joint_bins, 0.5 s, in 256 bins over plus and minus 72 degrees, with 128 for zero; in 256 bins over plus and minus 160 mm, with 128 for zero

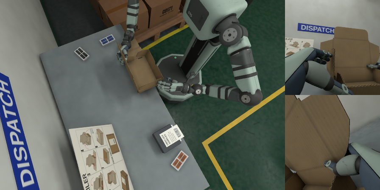R joints 72 34 47 84 -53 0 -15, 537 -31 74, 5 100 -7, 100 -4 5, 0, tips 18 41 102, 20 50 105, 5 49 105, -10 47 102. L joints 36 77 75 122 -57 -11 -80, 393 192 103, 43 -84 -33, -81 -19 -55, 81, tips 13 10 103, 18 -91 104, 3 -90 105, -11 -90 102. Torso joints 720. Base. Camera 691 459 977, -16 -26 -95, -89 45 3

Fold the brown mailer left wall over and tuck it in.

128 128 128 128 128 128 128 0 128 128 128 128 128 128 128 128 128 128 128 128 135 118 127 124 130 133 100 250 128 121 129 127 135 130 128 130 128 128 132 128 128 128 128 128
